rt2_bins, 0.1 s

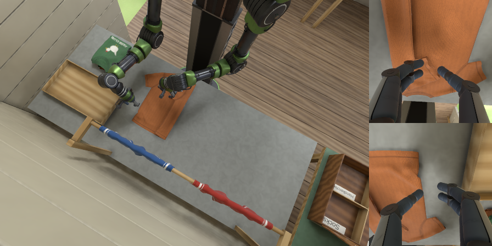R 526 -183 87, 0 0 -100, 8 -100 0, 28, tips 0 -23 145, 12 22 147, -12 22 147. L 361 -34 91, 0 -2 -100, 3 -100 2, 27, tips 0 23 146, 12 -22 147, -12 -22 147. Base. Camera 726 236 1157, -23 -8 -97, -50 86 5

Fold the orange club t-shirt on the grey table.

0 114 123 128 127 124 134 199 128 128 128 128 128 128 128 128 128 144 128 127 128 128 128 200 128 128 128 128 128 128 128 128 128 128 128 128
